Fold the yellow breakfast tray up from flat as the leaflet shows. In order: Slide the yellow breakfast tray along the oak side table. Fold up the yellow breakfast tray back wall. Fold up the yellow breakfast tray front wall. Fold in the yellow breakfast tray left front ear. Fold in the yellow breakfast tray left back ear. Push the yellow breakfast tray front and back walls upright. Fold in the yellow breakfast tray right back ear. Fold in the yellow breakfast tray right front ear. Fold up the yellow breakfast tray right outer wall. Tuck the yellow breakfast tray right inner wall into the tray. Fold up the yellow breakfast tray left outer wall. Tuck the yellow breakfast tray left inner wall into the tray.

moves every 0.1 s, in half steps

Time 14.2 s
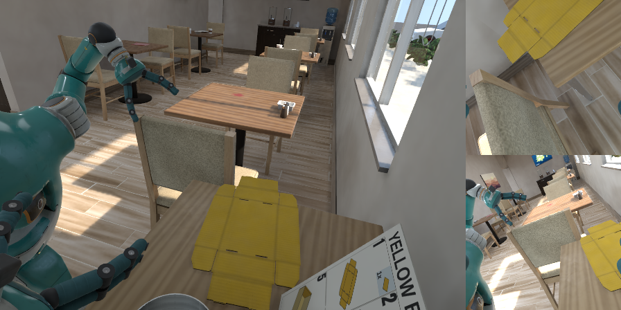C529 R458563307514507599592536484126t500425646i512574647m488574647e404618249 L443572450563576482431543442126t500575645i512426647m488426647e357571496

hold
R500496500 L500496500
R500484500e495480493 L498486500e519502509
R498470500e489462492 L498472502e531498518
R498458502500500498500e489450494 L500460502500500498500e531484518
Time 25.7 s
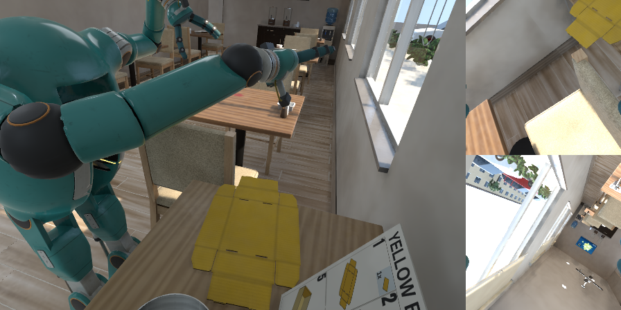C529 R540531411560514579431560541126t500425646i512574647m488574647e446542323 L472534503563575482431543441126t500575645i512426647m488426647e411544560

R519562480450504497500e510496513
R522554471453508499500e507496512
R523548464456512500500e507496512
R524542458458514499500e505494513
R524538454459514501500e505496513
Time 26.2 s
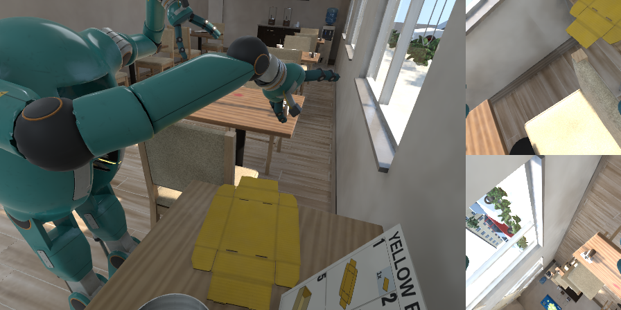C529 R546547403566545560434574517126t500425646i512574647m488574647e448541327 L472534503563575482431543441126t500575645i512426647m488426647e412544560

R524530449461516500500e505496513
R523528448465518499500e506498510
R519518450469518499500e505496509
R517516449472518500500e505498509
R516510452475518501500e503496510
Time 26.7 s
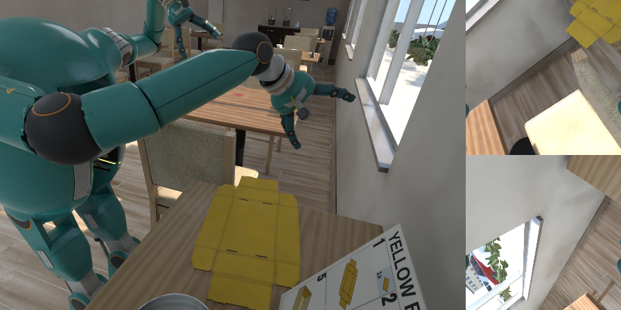C529 R552553388573560532436577503126t500425646i512574647m488574647e449541330 L472534503563575482431543441126t500575645i512426647m488426647e412544560

R513506455478518501500e503496510
R511504459479516500500e505498509
R507502464481514499500e503500505
R505500469486512499500e501500506
R504498475488510500500e501498506
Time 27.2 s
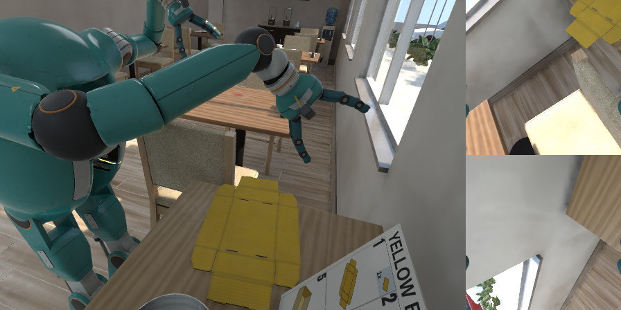C529 R554554376576564510436577498126t500425646i512574647m488574647e450540332 L472534503563575482431543441126t500575645i512426647m488426647e412544560

R504500479491508501500e502498503
R503502485494506501500e501500502
R502498492
R501496497499502498500
hold
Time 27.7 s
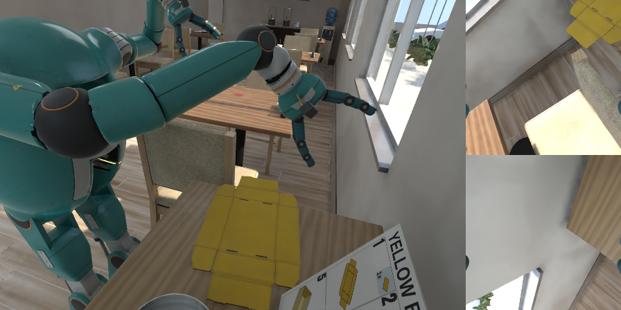C529 R555554372577564503436577497126t500425646i512574647m488574647e450540332 L472534503563575482431543441126t500575645i512426647m488426647e412544560

hold
hold
hold
L502500499498500501500
L504500500496498500500
L509500499491496501500e504510500
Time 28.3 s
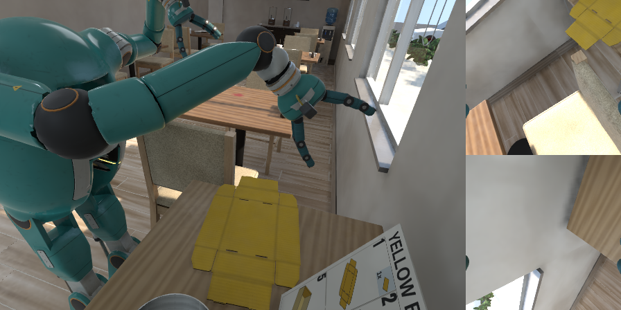C529 R555554372577564503436577498126t500425646i512574647m488574647e450540332 L472534503563575481432542440126t500575645i512426647m488426647e412544560

L515500498487494501500e511514498
L521502500483492503500e514514496
L525502499479488503500e512518497
L530502496475488505500e519520496
L534502494471488505500e522522494
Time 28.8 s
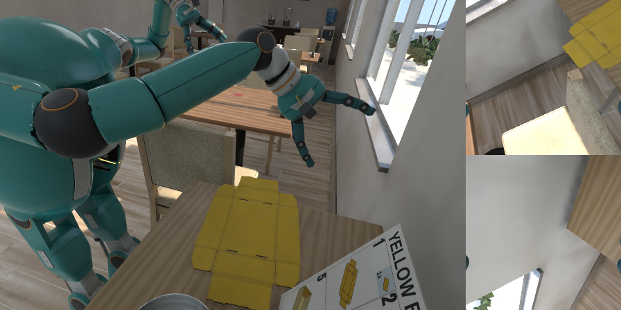C529 R555555372576564503436577498126t500425646i512574647m488574647e450540332 L479535502562573472437526427126t500575645i512426647m488426647e415548559

L538504494469486506500e525526490
L544504493466484508500e529528490
L550506490464482509500e531528489
L552508486463482512500e536528486
L557512483461482513500e543534482
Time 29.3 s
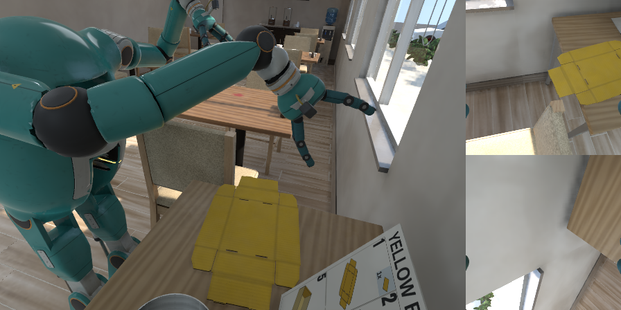C529 R555554372577564503436577498126t500425646i512574647m488574647e450539332 L492537498561567458449493414126t500575645i512426647m488426647e424556556

L563512477461482516500e545532481
L566514471460482519500e550528478
L568512465460482519500e550526475
L571520459460482523500e553528472
L571518452462484522500e556524465
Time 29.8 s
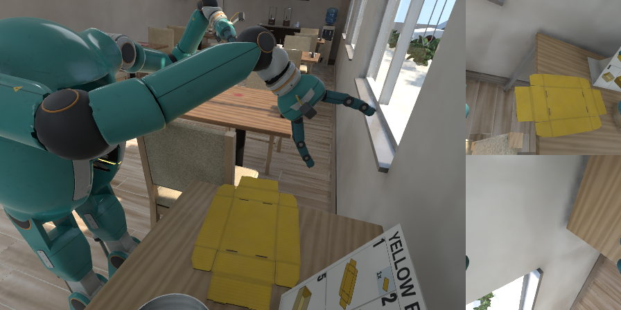C529 R555554372577564503436577498126t500425646i512574647m488574647e450540332 L512541488557560444470452418126t500575645i512426647m488426647e438563549

L571520443466484524500e558518464
L571522436467484526500e560512461
L570522429469484527500e561510458
L568520422474484527500e562504455
L565522416476486526500
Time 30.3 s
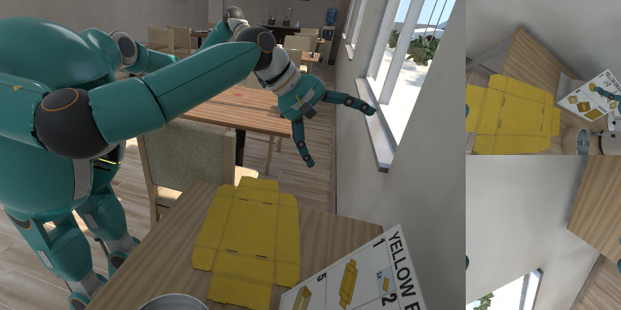C529 R555554372577564503436577498126t500425646i512574647m488574647e450540332 L531547468551557435497426433126t500575645i512426647m488426647e455566538

L558520413479486524500
L554518409483486523500e555486452
L548518407486486524500e554478453
L545516409490486522500e550478450
L540516412492486518500e547476450
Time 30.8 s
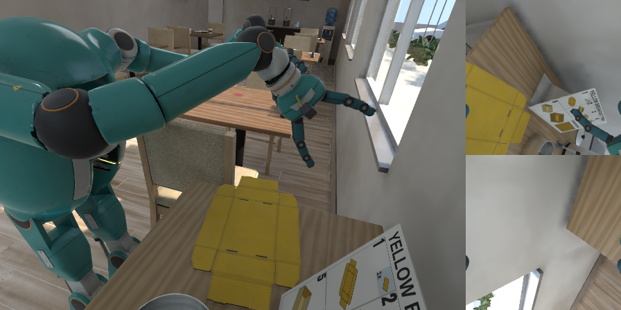C529 R555554372577564503436577498126t500425646i512574647m488574647e450540332 L545552443546559434523420444126t500575645i512426647m488426647e471561524

L536512414493486516500e542472453
L530512420495486515500e538470455
L527508427497486511500e534468455
L525508432500486507500e529468458
L523506440500486507500e525466460
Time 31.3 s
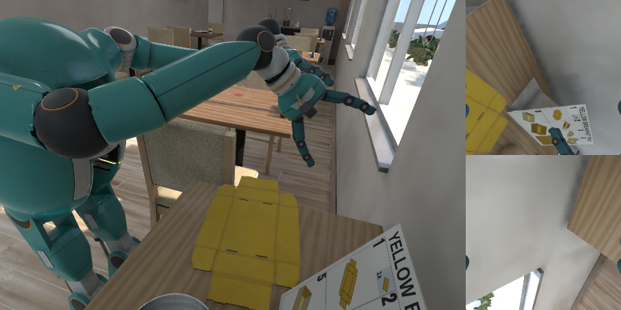C529 R555554372577564503436577498126t500425646i512574647m488574647e450540332 L552555424548562438537422450126t500575645i512426647m488426647e481553511

L520504447501486506500e523468464
L519500452501488502500e519468466
L518500459501488502500e515470470
L516496468500490500500e512470472
L512500472500492500500e509476476
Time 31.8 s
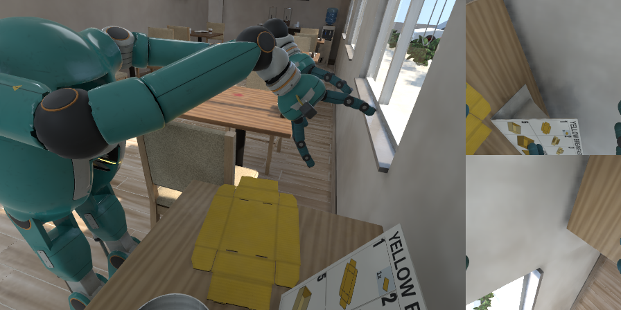C529 R555554372577564503436577498126t500425646i512574647m488574647e450540332 L558555411552564444545423454126t500575645i512426647m488426647e486544501

L510498478502492499500e508478482
L511498482502492499500e507482484
L508498486e505486488
L504496491500498500500e502488492
L502498496500498500500
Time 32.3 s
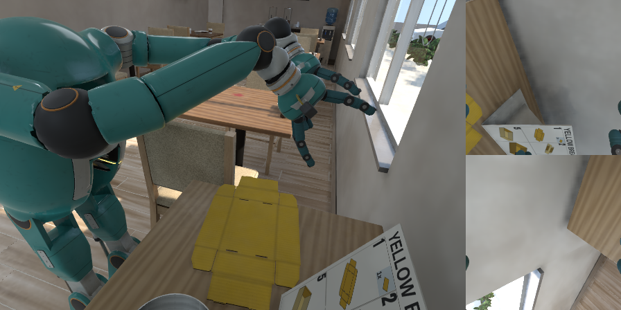C529 R555554372577564503436577498126t500425646i512574647m488574647e450540332 L560554407556564448547424456126t500575645i512426647m488426647e488539497

hold
hold
hold
R494542501t500503500i500497500m500497500 L494542501t500497500i500504500m500504500
R486584504t500512500i500488500m500488500 L487584501t500488500i500512500m500512500
R485604502t500512500 L485604502t500488500i500512500m500512500
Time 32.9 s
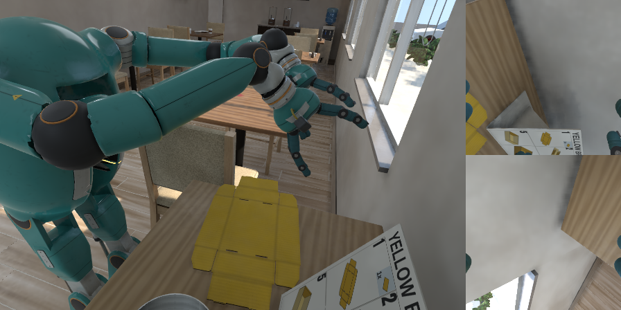C529 R553564373576564503436576498122t500430646i512569647m488569647e449545330 L559564407556565448548424456122t500571646i512431647m488431647e487544499

R485596502t500510499i500489499m500489499 L487596501t500490500i500511500m500511500
R485598502t500507499i500490499m500490499 L486598504t500493500i500510500m500510500
R489598502t500506500i500496500m500496500 L489598502t500494500i500504500m500504500
R511596498t500506500i500495500m500495500 L511596498t500494500i500504500m500504500
R532592495t500498501i500496501m500496501 L534592494t500503500
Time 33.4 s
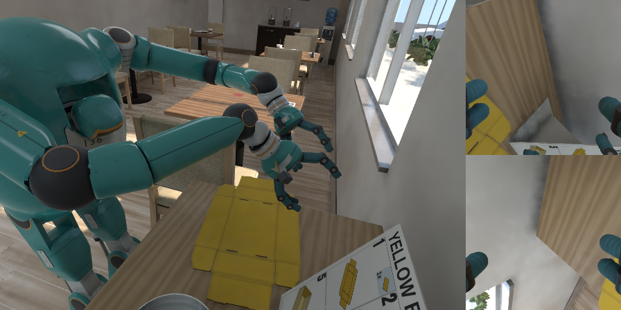C529 R552591373577564503436577497096t500443646i512556647m488556647e445560330 L557591407556564448547423456096t500557646i512444647m488444647e484558501

R541590495t500506502i500488501m500488501 L544590493t500494501i500510500m500510500
R543592494t500502500i500499500m500499500 L544590493500498500500t500498500i500502500m500502500
R543588494t500508500i500496500m500496500 L543588494t500496500i500502500m500502500
R538582494t500500498i500504499m500504499 L538584494t500500499i500497500m500497500
R525552495t500499499 L524552498t500500499
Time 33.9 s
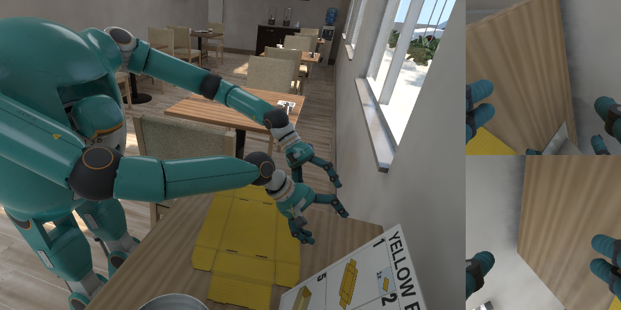C529 R563615371576565503435576497084t500448646i512549647m488549647e448567346 L568615405556565448548424456088t500554646i512449647m488449647e484568489

L509516499
Ri500502500m500502500
R498500501
hold
L500502500
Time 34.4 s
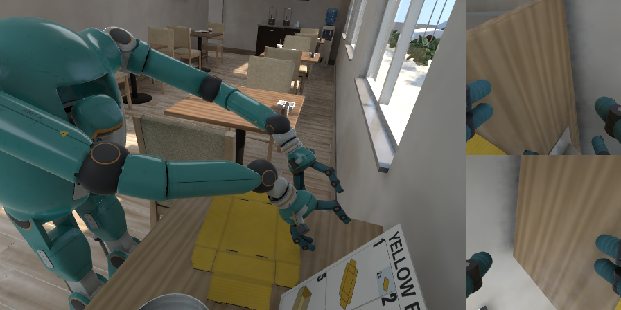C529 R564618371576564503436577497090t500446645i512553647m488553647e449567348 L570617405556564448548424457090t500554645i512447647m488447647e484569487

hold
L500502500
hold
hold
hold
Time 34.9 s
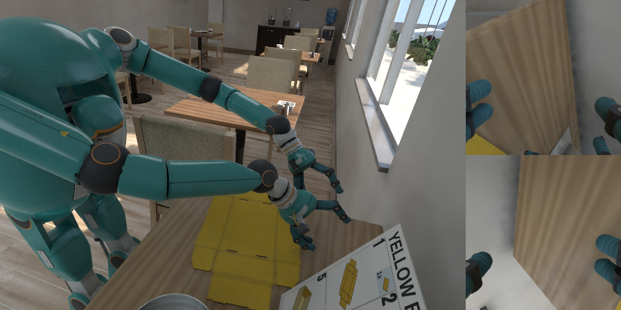C529 R564617371576564503436577497090t500446645i512553647m488553647e449567348 L570618405556564448548424457090t500554645i512447647m488447647e484569487

R500518500 L498518501
R498538501 L498538501
R497548502 L499548503
R499542503 L501540502
R498526501500502500500 L498526501
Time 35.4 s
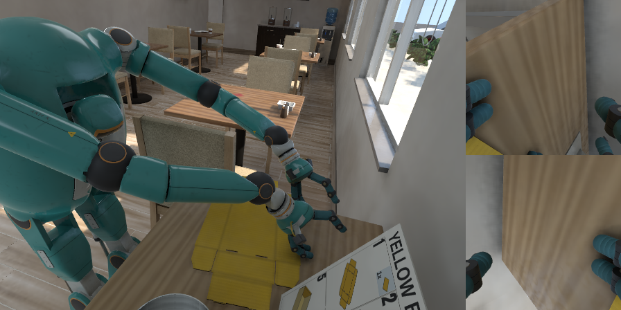C529 R564626371577564503436577497086t500446645i512549647m488549647e449569353 L569627406556564448547423456089t500554645i512448647m488447647e482573485

hold
R500514500i500505500m500505500 L500506500500502500500
Ri500507500m500507500 L502504499
Ri500509500m500509500 L502504499500500500500i500497499m500497499
Ri500510499m500510499 Li500496499
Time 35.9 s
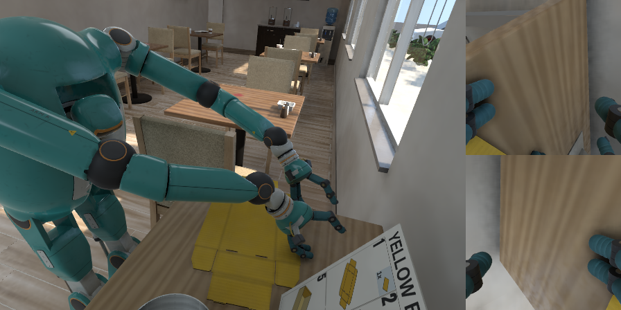C529 R563626371576565502435576497084t500446645i512547647m488547647e449569355 L569628406556564448547423456087t500554645i512450647m488450647e482573485

Ri500511499m500511499 Li500495499m500496499
Ri500512499m500512499 Lm500495500
Ri500513499m500513499 Li500494500
Ri500514499m500514499 Li500494500m500494500
Ri500515499m500515499 Li500493500
Ri500516498m500516499
Ri500516498 Lm500494499
Ri500516498m500516498 Li500493499
Ri500517498m500517498 Lm500494499
L502510499
Ri500518497m500518497 L502514499i500492499
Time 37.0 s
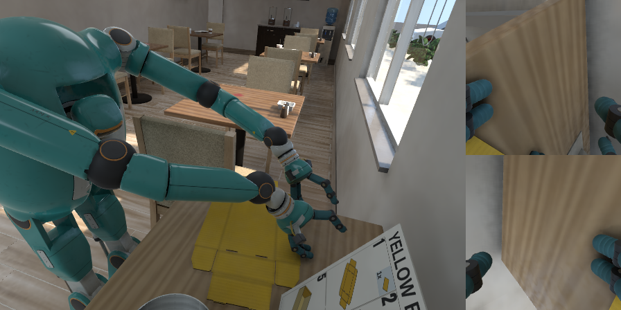C529 R564625371577564503436577497087t500446645i512551647m488550647e449569355 L569627405556564448547423456089t500554645i512448646m488448646e482573485

Rm500518497 Lm500494500
Ri500518497m500518497 Lm500493500
Rm500518497
Ri500518497m500518497 Li500491500m500492500
R496516500m500519497 L498512501
R488510503i500519496 L490508503i500490500e499500514
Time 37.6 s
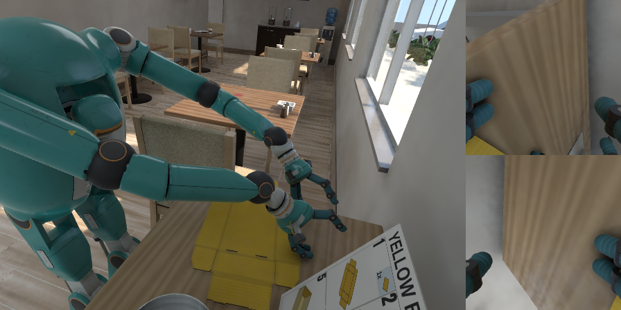C529 R564625372577564503436577497089t500446645i512552647m488552647e449569354 L569627406556564448547423456088t500554645i512449647m488449647e482573485

R476504502501500502500m500519496 L479504503500502500500
R461506500501496502500m500518496 L462502501500512500500i500489499m500491499
R448510498502494503500 L450504497498520501500m500491499
R442512496500492504500i500511498m500512497 L444506495498524501500i500490498m500492499
R442514496499492503500i500509499m500510498 L444506495500526500500
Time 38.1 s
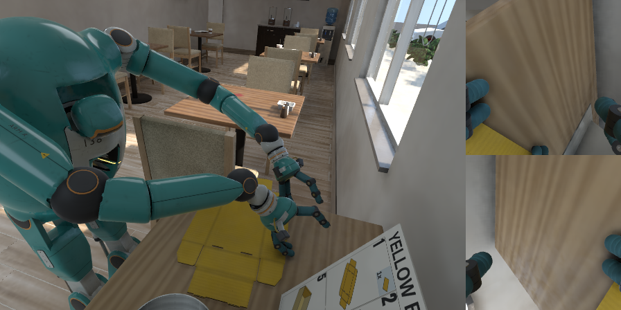C529 R553624372576565507436576494097t500446645i512560645m488560645e443574338 L557626405548564440539423450092t500554645i512445647m488445647e481572494

R443514498500492504500i500507499m500508498 L444508495501526502500i500493498m500495499
R442516499500490504500i500506499m500507499 L444508495501526502500
R441516497499490505500i500505499m500505499 L444508495501526502500i500495499m500496499
R441514497499490505500i500504500m500504500 L443508494499526503500i500496499m500497499
R443514498499490503500i500503500m500504500 L443508494499526503500
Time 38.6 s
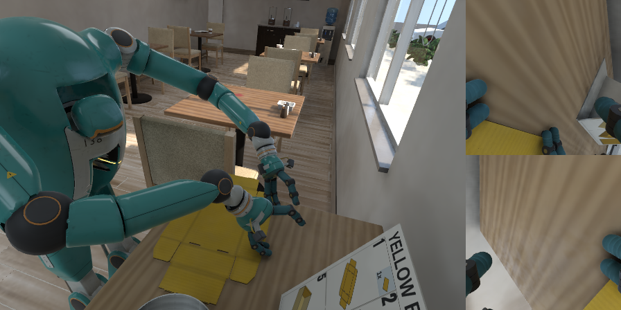C529 R538624373573567513435575487095t500446645i512558646m488558646e434577325 L542627403532564430527423442093t500554645i512444646m488444646e479571501

R443512498499492503500i500503500m500503500e470504460 L441508495500526500500i500497500m500498500
R443512498500492504500i500503500m500503500 L441506495500526500500i500497500m500498500
R444512500500490504500i500503500 L443506494499526503500i500498500m500498500
R443510501500490504500i500502500m500503500 L445506493499526503500m500499500
R442510499500490504500m500503499 L443506494500526500500i500499500
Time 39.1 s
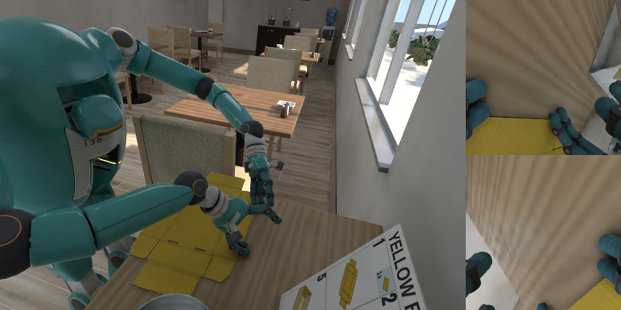C529 R523625373571568519434573482092t500446645i512555647m488555647e426578315 L527627401515564425512423437092t500554645i512445646m488445647e477573505

R443510498500490504500i500502499 L443506494500526500500
R444510500498492504500m500502499 L443506494501528502500i500499500m500499500
R444508500499492503500i500502499 L446506494501526502500i500499500
R444508500500490504500i500502500 L445504493499526503500i500499500m500499499
R444506500500490504500 L443504494499526503500i500499500
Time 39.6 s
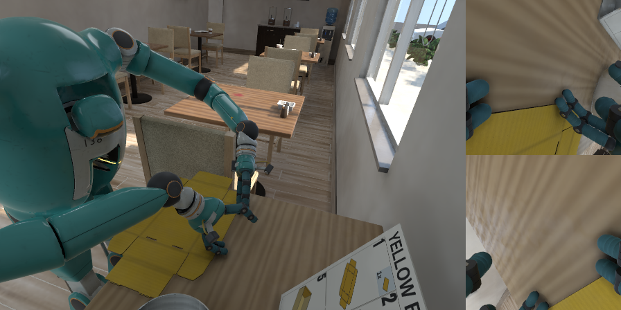C529 R511625373568570524435572476091t500446645i512554646m488554646e418578307 L514627400498564424498424436091t500554645i512446646m488446647e475574506

R447506500500492504500i500502500m500502500e474492476 L448504493500524500500m500499500
R468506500e487492485 L470504496500514500500i500499500m500501500
Ri500502500 L490504499
Ri500501500 Li500500501
Rm500501500
R497502499500502500500t500504500i500496500m500495500 L501502502500504500500t500496500i500505500m500506500
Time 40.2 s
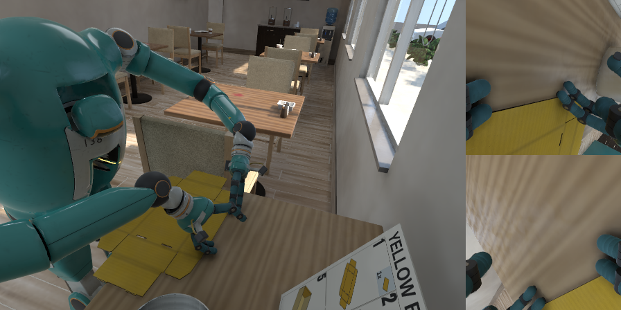C529 R504626374566571526434571474091t500446645i512554646m488554646e415577304 L507627399490564424491424436090t500554645i512447647m488447646e475575507

R497484499501516497500i500495500m500494500 L507502505496514498500t500489500i500511500m500513501
R497462502501528495500t500504500i500495500 L515500505494524494500t500489500m500513500
R489458504500528493500i500495500m500494500 L516500507493530492500t500492500i500511500m500513500
R474470508501516495500t500502500i500495500m500494500 L514498504493532492500t500495500i500511500m500510500
R448490518501492497500t500502500i500495500m500494500 L498502489492530493500t500496500i500505500m500505500
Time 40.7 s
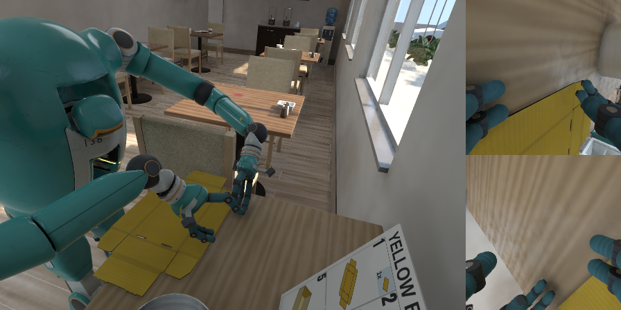C529 R501618374572568515434574486079t500450645i512547646m488546646e413581306 L509627400476562425473422444063t500542646i512461647m488463646e476577501

R427504526500472500500t500503500i500495500m500494500 L485504474489530493500i500505500m500504500
R418512529501464502500t500503500i500495500m500495500e463482464 L479506468488530491500t500496500i500504500
R419512531501462502500t500504500i500495500m500495500e466476464 L478504466490530490500t500495500
R419512531499460503500t500504500i500495500m500495500e469476470 L479506468491530492500t500495500
R420510530498460501500t500504500i500495500m500495500e471476473 L481504467489530493500t500497500i500503499m500503500
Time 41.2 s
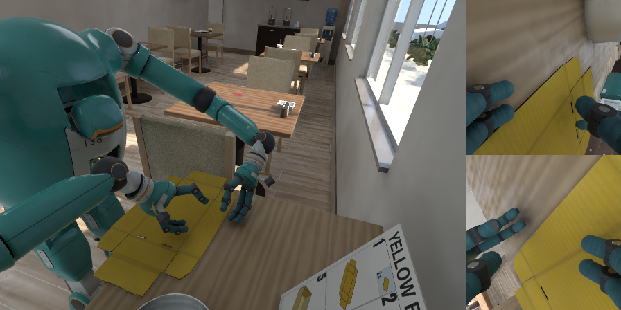C529 R479620383564568536441573466067t500455645i512540646m488538646e404577297 L504627392459556428453420463052t500536646i512467647m488467646e478580488

R419512531501462502500t500505500i500495500m500495500e477476476 L479508468489530493500t500493499i500506499m500506499
R419510531501462502500t500505500i500495500m500495500e481474479 L481506467490530490500t500499500i500499500m500499500
R421510532499462503500t500505500i500495500m500495500e488474484 L481506467490530490500i500498500m500498500
R421510532499462503500t500505500i500495500m500495500e495474487 L482504469491526492500
R420514530501462502500t500505500i500495500m500495500 L487506482495516496500
